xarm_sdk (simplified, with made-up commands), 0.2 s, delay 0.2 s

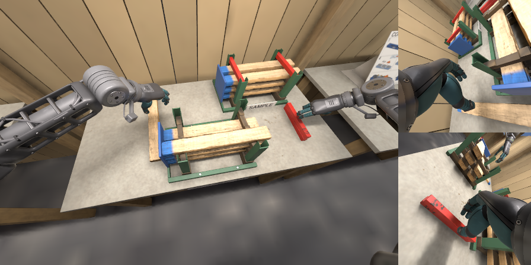R 531 -599 80, 34 -2 -94, 6 100 0, 31, tips 15 24 124, 24 70 125, 6 70 125, -10 40 66. L 612 97 194, 28 16 -95, -50 86 0, 65, tips 15 -6 124, 23 -87 125, 7 -87 125, -10 -40 66. Base. Head -10 60. Camera 226 -12 606, 49 -9 -87, -17 -98 0
right.set_servo_cartesian([531.0, -598.9, 80.3, -179.7, 19.7, 176.6])
right.set_gripper_position(277)
right.move_thumb(14.7, 23.5, 124.3)
right.move_index(23.7, 70.0, 125.2)
right.move_middle(6.2, 69.6, 125.0)
right.move_ring(-10.1, 40.2, 65.9)
left.set_servo_cartesian([612.1, 96.9, 193.7, -179.9, 19.0, -149.7])
left.set_gripper_position(580)
left.move_thumb(15.2, -6.3, 124.3)
left.move_index(23.4, -86.9, 125.3)
left.move_middle(6.8, -86.6, 125.1)
left.move_ring(-9.8, -40.4, 65.9)
base.move(0.0, 0.0, 0.0)
head.move(-10.0, 60.0)

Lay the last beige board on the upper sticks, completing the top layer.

right.set_servo_cartesian([531.0, -599.0, 80.5, -179.7, 19.7, 176.6])
right.set_gripper_position(275)
right.move_thumb(14.9, 22.9, 124.3)
right.move_index(23.7, 69.9, 125.2)
right.move_middle(6.1, 70.0, 124.9)
right.move_ring(-10.2, 40.7, 65.5)
left.set_servo_cartesian([641.4, 134.1, 123.1, -180.1, 19.6, -167.2])
left.set_gripper_position(579)
left.move_thumb(15.1, -5.6, 124.3)
left.move_index(23.4, -87.1, 125.3)
left.move_middle(7.1, -86.1, 125.2)
left.move_ring(-9.8, -39.9, 65.5)
base.move(0.0, -0.1, 0.0)
